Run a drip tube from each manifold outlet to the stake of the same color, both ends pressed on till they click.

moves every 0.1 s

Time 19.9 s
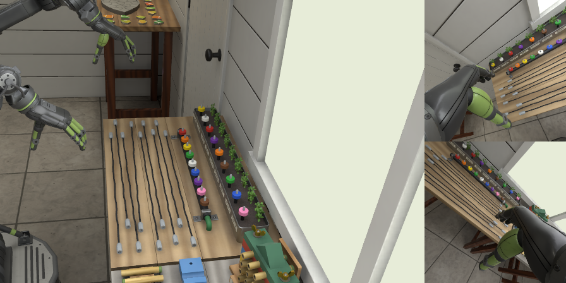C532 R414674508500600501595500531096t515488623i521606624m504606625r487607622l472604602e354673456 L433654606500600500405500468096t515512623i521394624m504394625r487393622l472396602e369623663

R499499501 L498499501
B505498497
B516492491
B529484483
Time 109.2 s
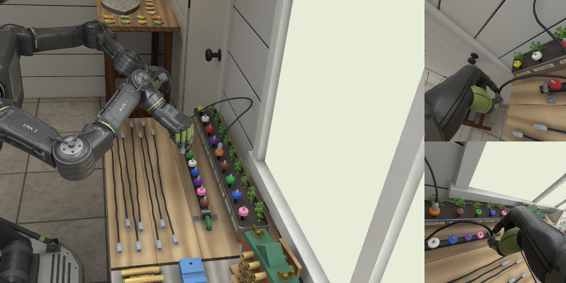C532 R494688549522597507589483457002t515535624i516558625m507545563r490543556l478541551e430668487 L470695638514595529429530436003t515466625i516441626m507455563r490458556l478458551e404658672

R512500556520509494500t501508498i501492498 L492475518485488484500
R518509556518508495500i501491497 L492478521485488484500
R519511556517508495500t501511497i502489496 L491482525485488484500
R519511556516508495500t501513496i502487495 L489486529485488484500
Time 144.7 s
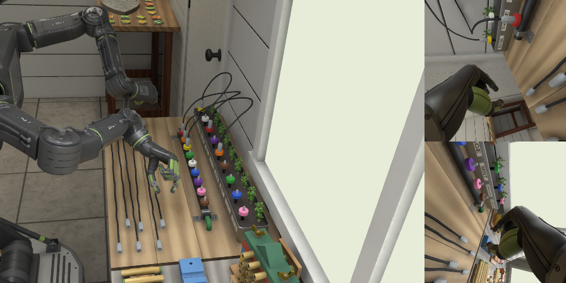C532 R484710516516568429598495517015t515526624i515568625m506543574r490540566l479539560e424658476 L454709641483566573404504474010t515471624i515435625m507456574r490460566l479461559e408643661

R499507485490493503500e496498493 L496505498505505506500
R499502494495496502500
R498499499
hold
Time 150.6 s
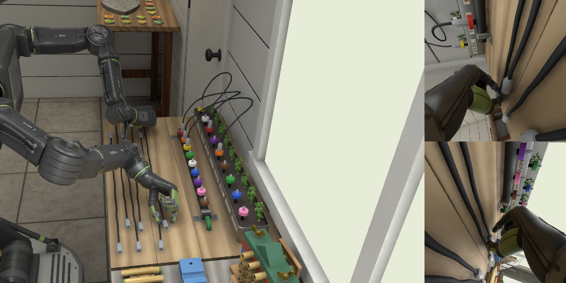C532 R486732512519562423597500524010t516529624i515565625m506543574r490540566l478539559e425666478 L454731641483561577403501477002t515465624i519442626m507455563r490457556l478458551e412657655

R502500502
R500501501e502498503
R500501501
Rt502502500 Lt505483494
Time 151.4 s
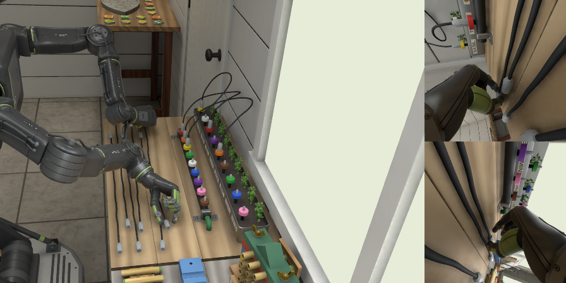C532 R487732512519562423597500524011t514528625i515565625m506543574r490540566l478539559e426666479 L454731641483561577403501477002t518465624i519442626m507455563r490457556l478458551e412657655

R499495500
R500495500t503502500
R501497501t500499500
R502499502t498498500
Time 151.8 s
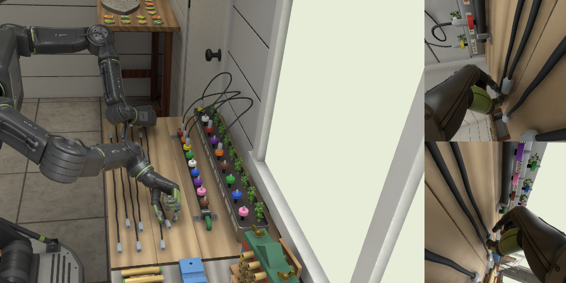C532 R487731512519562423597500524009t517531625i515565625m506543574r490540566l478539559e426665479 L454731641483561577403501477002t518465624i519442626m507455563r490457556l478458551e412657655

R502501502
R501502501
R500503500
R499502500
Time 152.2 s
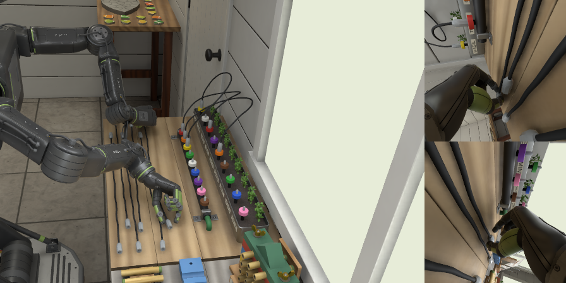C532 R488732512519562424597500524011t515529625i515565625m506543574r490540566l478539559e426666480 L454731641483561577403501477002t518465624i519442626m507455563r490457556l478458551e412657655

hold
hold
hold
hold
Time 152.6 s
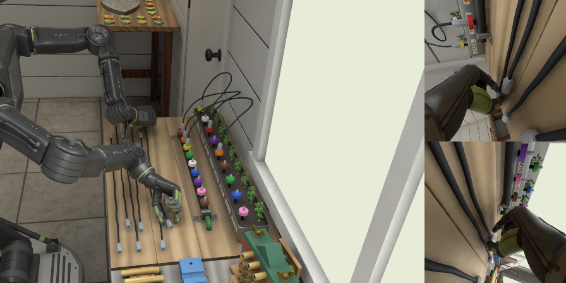C532 R488732512519562423597500524010t515529625i515565625m506543574r490540566l478539559e426666480 L454731641483561577403501477002t518465624i519442626m507455563r490457556l478458551e412657655

hold
hold
hold
hold
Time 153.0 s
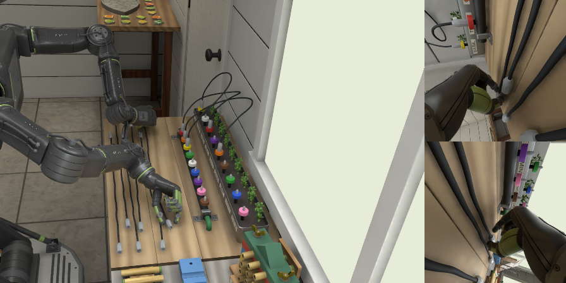C532 R488732512519562424597500524010t515529625i515565625m506543574r490540566l478539559e426666480 L454731641483561577403501477002t518465624i519442626m507455563r490457556l478458551e412657655

Rt500505500i500495500
hold
R499498501t500506500i500494500
Rt500505500i501494500
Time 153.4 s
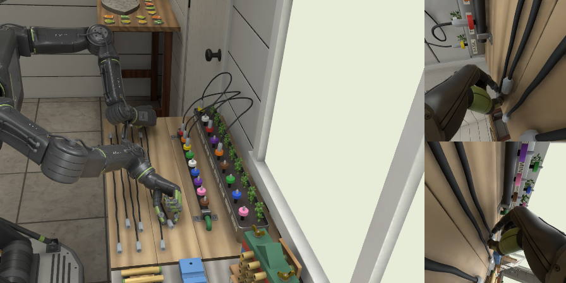C532 R488732512519562424597500524005t515533625i515561626m506543574r490540566l478539559e426666480 L454731641483561577403501477002t518465624i519442626m507455563r490457556l478458551e412657655

Rt500501500i500498500
Rt501508497i502492497m500500499r500500499l501500499
Rt502515494i503486494m500500497r500500497l501500497
Rt502519493i503482493
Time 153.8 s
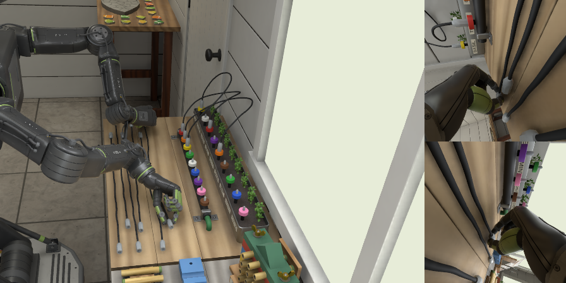C532 R488732512519562423597500524002t515535624i516559625m506543573r490540565l479539558e426666480 L454731641483561577403501477002t518465624i519442626m507455563r490457556l478458551e412657655

Rm500500497r500500497
Ri502482493m500500497r500500497l501501498
Rm500500497r500500497l501501498
R499499500m500500497r500500497l500501498
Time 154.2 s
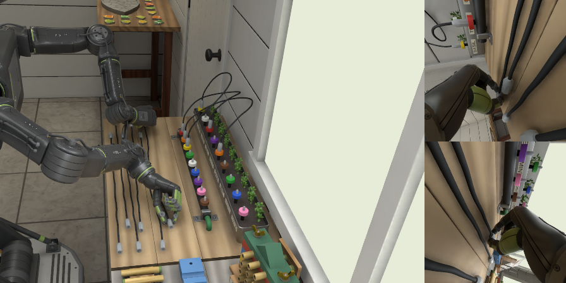C532 R488732512519562424597500524001t515535624i516559625m506544569r490540561l479540555e426666480 L454731641483561577403501477002t518465624i519442626m507455563r490457556l478458551e412657655

hold
Rm500500497r500501497l500500498
hold
R499496501m500500497r500501498l500501498 L498499499498500500500
R499485503503501499500 L499486497496498498500
R498473506507504498500m500500497r499501498l500501499 L501471497494495494500
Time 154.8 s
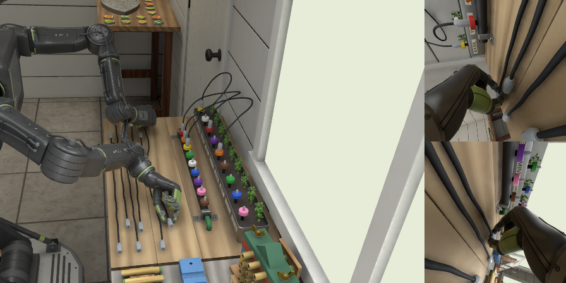C532 R488730513519563424597499523001t515535624i516559625m506544565r490541558l478541552e426665479 L454730640482563575403502476002t518465624i520442626m507455563r490457556l478458551e411656656

R498462511514508496500 L504459496488491487500t503485495i499516494e493477514
R498458517519511494500 L506456495483487482500t501491497i498510496m500500499e491477516
R498463520522512492500m500501499r500502499l500501499 L508459496481485480500t500493498i498508497
R499470520523513492500e501492501 L509466497481485480500
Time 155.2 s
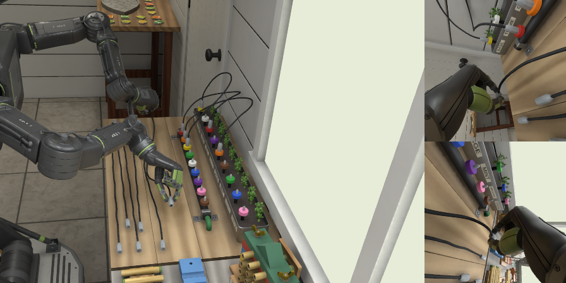C532 R488715519515579440599486507001t515535624i516559625m506544563r490542556l478542551e424661477 L457713637488582556411516458003t518466624i516442625m507455562r490457556l478458551e408647663

R500472520523513493500 L510469497481485479500i501508498
R500472520523513493500 L509469496481485479500t500492498m500500501
R499473520523513492500 L508469496480485479500
R498474520523513492500 L508469496480485479500
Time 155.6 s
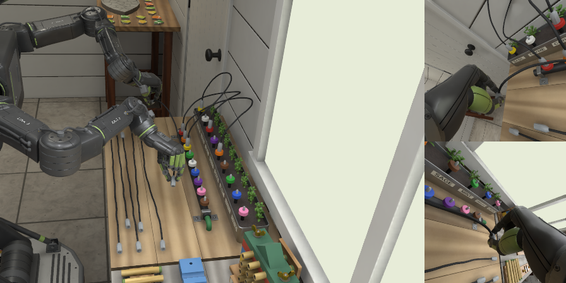C532 R488704528516593468595477481002t515535624i516559625m506545562r490543556l478542551e425658477 L462700633506596527429523433003t518466624i516441626m507455563r490457556l478458551e404645669

R498474520523513493500 L507470496481485479500e493497510
R498474520523513493500 L508471496481485480500e494497508
R498474519523513492500 L509472496481485479500e495500507
R498475519523513492500 L512477500481485480500e496505507
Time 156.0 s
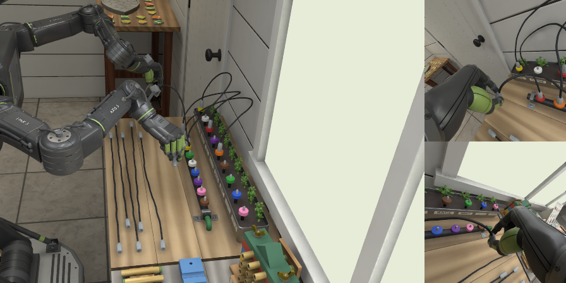C532 R488694537522597494588478458002t515535624i516559625m506545562r490543556l478542551e425658478 L467689631528596505450519415003t517466624i516441626m507455563r490457556l478458551e401644673

R498476520523513493500 L525490510483487482500t499492498e498511506
R498479523523513493500 L538504521486489484500e500516504
R501489529522513492500 L545516528489491488500t499491497i501510496e501519502
R503501535521513492500 L547522530491493490500t500489497i502512496e504520497
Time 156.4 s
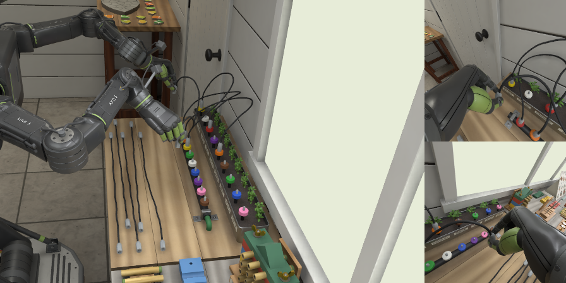C532 R489685549537590525573488433002t515535624i516559625m506545562r490543556l478542551e428659482 L483688636553584489472505404003t516466624i516441626m507455563r490457556l478458551e401650675

R506516540520511494500e512517525 L549523525493495491500t501487496i502514495
R508526538516509495500 L548522513494496493500t502486495i503515494
R511531528511506496500 L540518491497497495500t502484494i503517493
R512534517506503497500 L530515472t502482494i504519493
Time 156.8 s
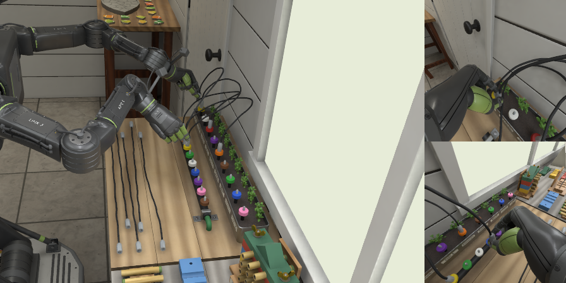C532 R494695565547579539563501422002t515535624i516559625m506545562r490543556l478542551e433668492 L504697641561578485480498402002t516465624i516442625m507455563r490457556l478458551e407657667

R511526508 L520507469t501483494
R507517503501501499500 L512504478
R502507501 L504502490t501485495i499517493m500500499
R500501501500500500500 Lt502491498i497511496
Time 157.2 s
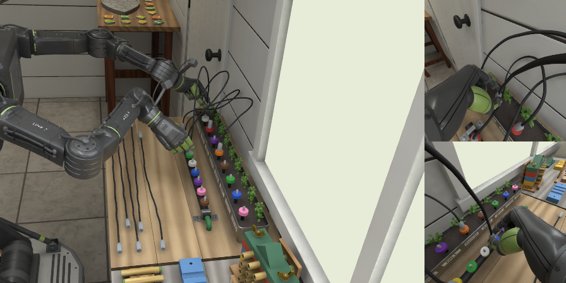C532 R498703567549577541561502421002t515535624i516559625m506545562r490543556l478542551e433673495 L511700631562577486480498402001t514464624i521442626m507455563r490457556l478458551e411660655

Lt503493498i498509496
L499499500t503492498i501510497
hold
hold
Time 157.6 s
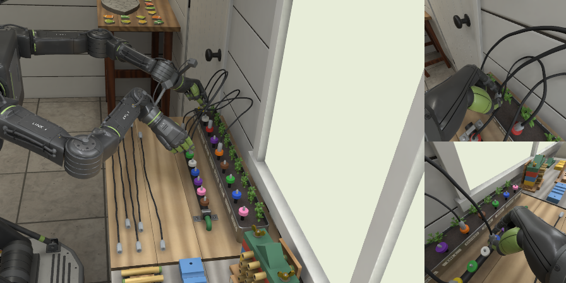C532 R498703567549577541562502421002t515535624i516559625m506545562r490543556l478542551e433673495 L511700631562577486480499402003t514466624i516442626m507455562r490457556l478458551e411660655

hold
hold
hold
hold
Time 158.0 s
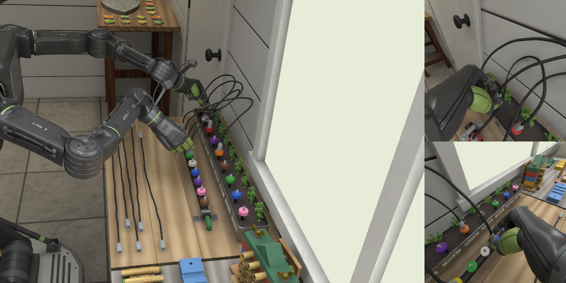C532 R498703567549577541562502421002t515535624i516559625m506545562r490543556l478542551e433673495 L511700631562577486479499402003t514466624i516442626m507455562r490457556l478458551e411660655

hold
L497502502498500499500t502489497i502512496m500500501
L496505503t502483494i502517493r500501500
L496506503498500499500i502518493
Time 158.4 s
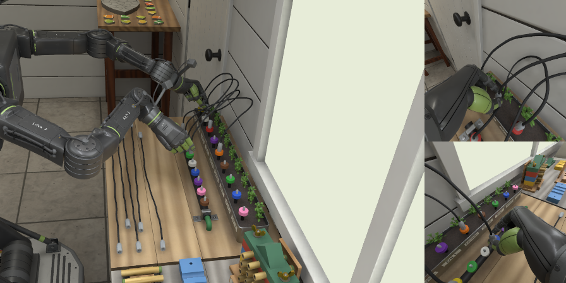C532 R498703567549577541562502421002t515535624i516559625m506545562r490543556l478542551e433673495 L510701631563576485479497402002t514466624i516442626m507455563r490457556l478458551e411661657

L497505501t503482494
L498504501r500499500
L499504500
L499504500
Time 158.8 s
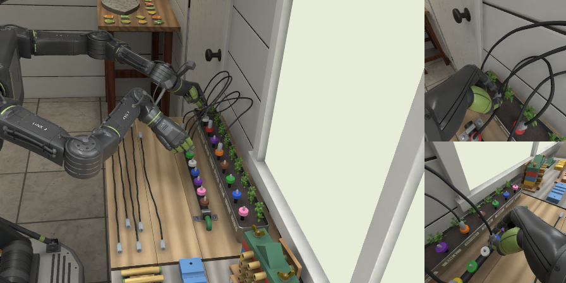C532 R498703567549577541562502421002t515535624i516559625m506545562r490543556l478542551e433673495 L510704631563576484480496402002t514465624i516442626m507455563r490457556l478458551e411662657

L498503500
L498501501
hold
Lt503479492i504522491
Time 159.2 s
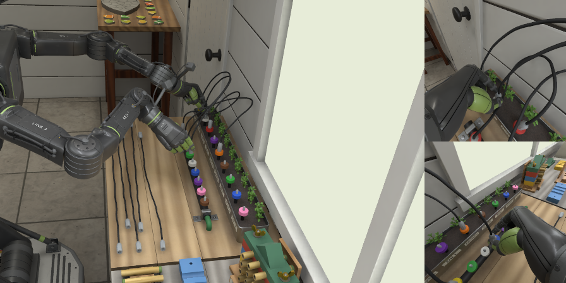C532 R498703567549577541562502421002t515535624i516559625m506545562r490543556l478542551e433673495 L510704631563576484479496402002t515465624i516442626m507455563r490457556l478458551e411663657

Lt503476491i505525489
L499500500t504472488i506528486
Lt504469486i506531484
Lt505465483i507535480
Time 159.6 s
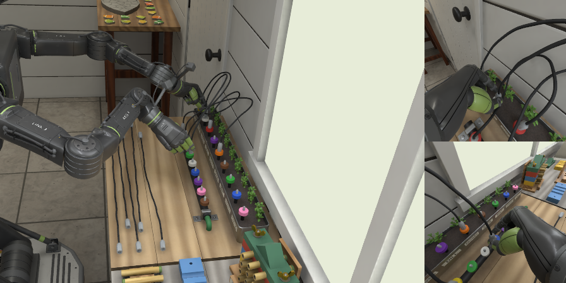C532 R498703567549577541562502421002t515535624i516559625m506545562r490543556l478542551e433673495 L510705631563576484480496402001t515465624i516443626m507455563r490457556l478458551e411663657

L500499500501500504500
L501499500502500510500t505465483
L501499500503500514500
L501499499503500515500t504466484i506534481m500500499
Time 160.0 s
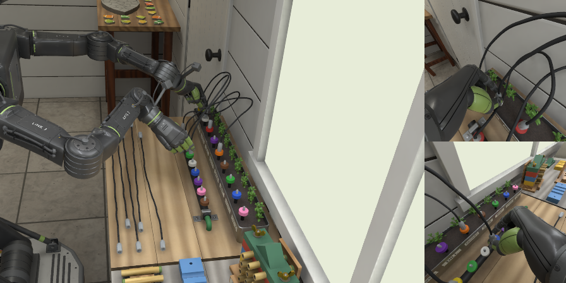C532 R498703567549577541562502421002t515535624i516559625m506545562r490543556l478542551e433673495 L510704631556582486480496402001t515465624i517443626m507455563r490457556l478458551e413661651

L500502499502500511500t505464482i507536479
L498505500
L497509500
L496513500
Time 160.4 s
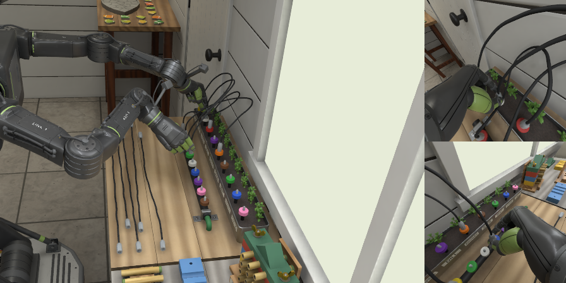C532 R498703567549577541562502421002t515535624i516559625m506545562r490543556l478542551e433673495 L511705631546588488480497402001t515465624i517443626m507455562r490457556l478458551e414660646

L496512499
hold
hold
hold
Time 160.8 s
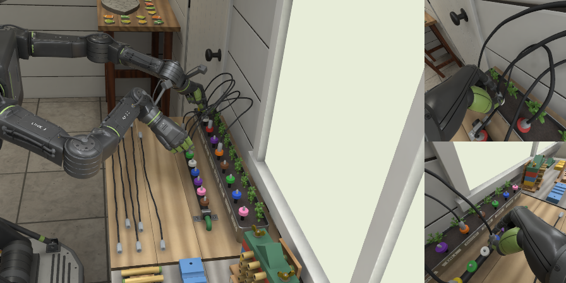C532 R498703567549577541562502421002t515535624i516559625m506545562r490543556l478542551e433673495 L510706631546588488480498402001t516464624i517443626m507455562r490457556l478458551e414661646

hold
L497514499
L497517499
L497518499
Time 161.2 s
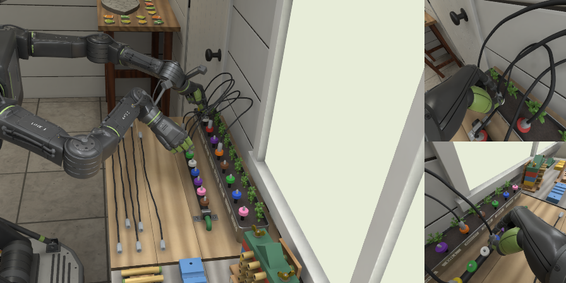C532 R497703567549577541562502421002t515535624i516559625m506545562r490543556l478542551e433673495 L510707631547588488480498402001t516464624i517443626m507455562r490457556l478458551e414662646

L498516499
L497515499
hold
hold
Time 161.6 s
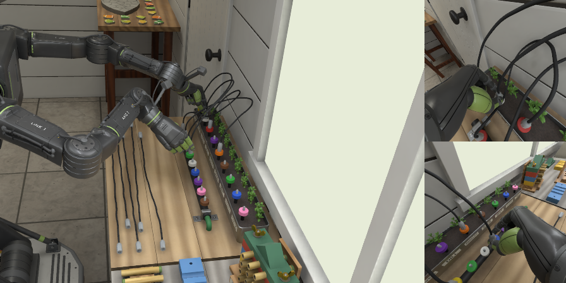C532 R497703567549577541562502421002t515535624i516559625m506545562r490543556l478542551e433673495 L510707631547588488480498402001t516464624i517443626m507455562r490457556l478458551e414662646

R500501503 L498506499t503468485i506532483m500500501r500501500e502498496
R501502506e502498505 L498498499t501484493i503517492m500502504r500501502l501501503
R502504509 L498497499t499503499i499497498m500503507r500501505l501503505
R501504511 L496496500t499510500i498490499m499501510r500502506l500502504
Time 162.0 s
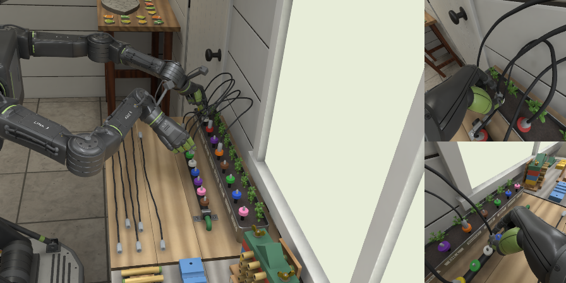C532 R499705570549577541562502421002t515535624i516559625m506545562r490543556l478542551e434672497 L510707631545589488480497402002t516466623i517440625m507458568r490458560l479461555e414660646

R500506510 L488489501t500511501i498489500m499499508l500501503
R500505509 L478480504t499510501i498491500m500499504r500500502
R500506509 L468472506t499507501i499497501m500500502r500500502l500500502
R501506507 L462469506i500501500m500500501
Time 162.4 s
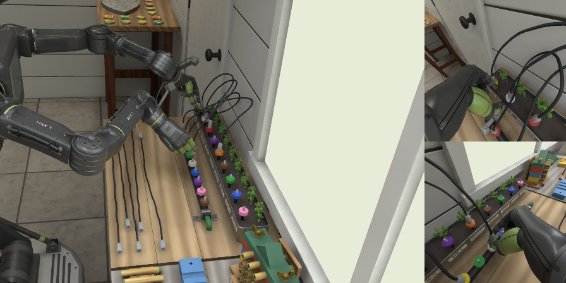C532 R500708574549577541562502421002t515535624i516559625m506545562r490543556l478542551e434674501 L500698633545588488480497402019t515477624i515430625m506457574r490459563l478461557e411656656

R500505505t503517494 L468476503t500499500r500500502l500500502
R500503503 L478486501t500497500r500500502
R500502500 L489494499l501500502
Lt500498500r500501501
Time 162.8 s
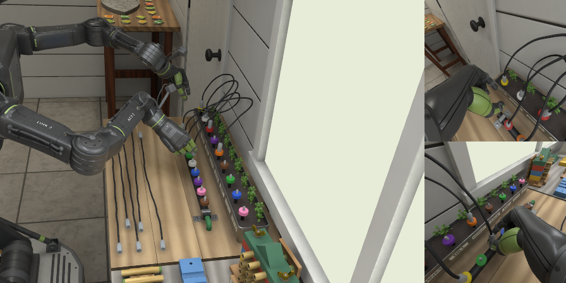C532 R500710575549577541562502421002t516535624i516559625m506545562r490543556l478542551e435675502 L492693634545588488480497402016t515475625i515432625m506457574r490459565l478461559e408653665

hold
hold
R498502500499500499500
R497505500
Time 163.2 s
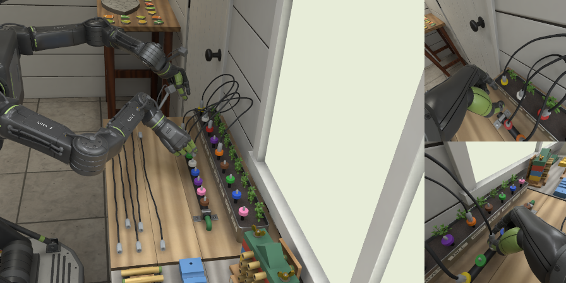C532 R500711575549577540562501421002t516535624i516559625m506545562r490543556l478542551e435676502 L492693633545589488480497402015t515475625i515432625m506457574r490460566l479461560e408653665

R497507500499500499500
R498505500
R499504500
R499504500
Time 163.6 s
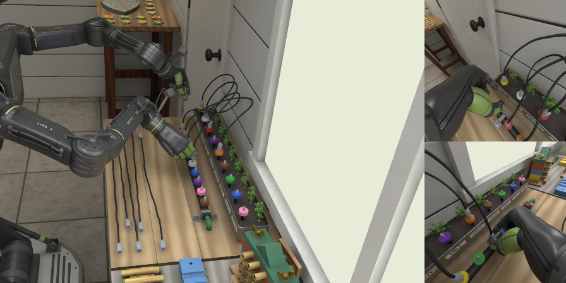C532 R500713575550577540562501421002t516535624i516559625m506545562r490543556l478542551e434677503 L492693633545589488480497402015t515475625i515432625m506457574r490460566l479461560e408653665

R499504500
R499503501
hold
R499501500
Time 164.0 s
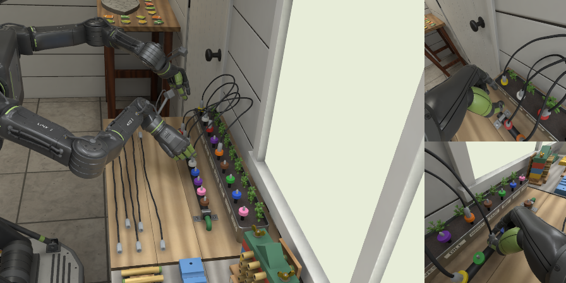C532 R500715575550577540562501421001t517535624i516559625m506545562r490543556l478542551e434678503 L492693633545589488480497402015t515475625i515432625m506457574r490460566l479461560e408653665

hold
Rt500517494
hold
Rt500518493i504481492
R499500501497500503500t501528488i505472486m500500501r500500501l500499501
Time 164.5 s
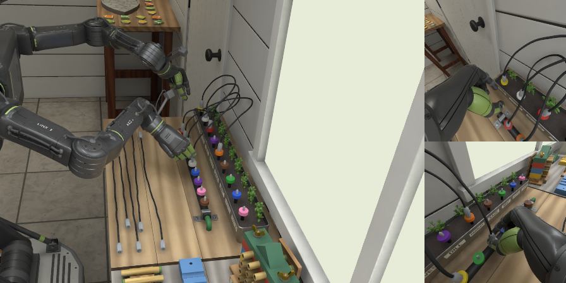C532 R500715575550577540562501421001t517536624i516559625m506545562r490543556l478542551e434678503 L492693633545589488480497402015t515475625i515432625m506457574r490460566l479461560e408653664

R499499501493500508500t502533484i506467482e505491511
R500498502491500511500i505467481
R501498502491500511500r500500499l501500500
R500501501494500508500m500500499
